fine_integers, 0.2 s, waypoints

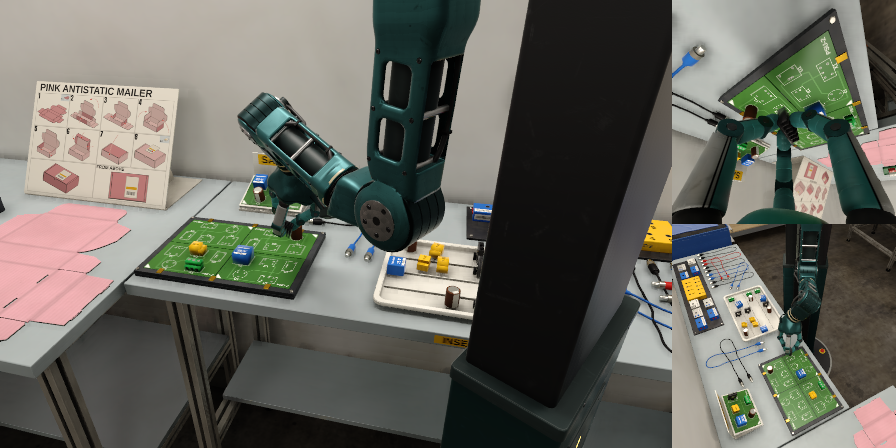R 393 -70 101, 38 -5 -92, 56 81 19, 11, tips 0 -13 151, 14 8 152, -11 7 151. Base. Camera -211 431 534, 60 -64 -49, -73 -68 -1
39346,-7044,10084,8629,26114,1048,1125,0,-1251,15091,1405,811,15235,-1129,652,15090,0,0,0

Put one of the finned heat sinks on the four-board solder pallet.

40943,-6054,10054,5874,27486,1511,0,100,-764,14887,-94,-288,14243,-431,853,14890,-7,5,-3
